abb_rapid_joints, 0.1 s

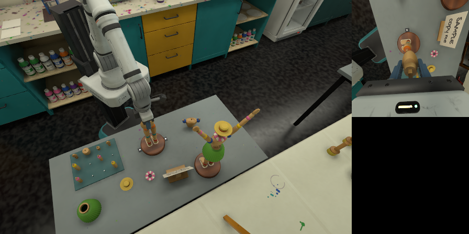R joints 19 15 121 0 43 98, 464 -136 967, 1 0 -100, 89 -45 1, 40. Torso joints 487. Base. Camera 843 -414 1662, -35 46 -82, 79 61 1
MoveAbsJ [18.6,15.4,121.1,-0.1,43.2,98.1], vmax, fine, tool0;
g_MoveTo 39.7;
Set_torso [486.6];
Set_base [0.0,0.0,0.0];

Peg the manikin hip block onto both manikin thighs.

MoveAbsJ [17.8,15.3,122.2,0.2,42.2,98.8], vmax, fine, tool0;
g_MoveTo 0.6;
Set_base [-0.1,0.0,0.0];
